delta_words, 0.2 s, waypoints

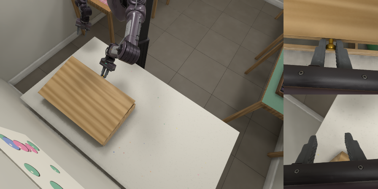R -418 1032 1020, -36 91 -20, 93 35 -4, 50. L -197 1034 627, -37 78 -51, -81 0 59, 17. Base. Camera 1208, 8 90 42, 100 -9 0

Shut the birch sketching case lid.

R right 0 tipaway 1 L down 12 away 2 tipaway 0 close 17 B500500500
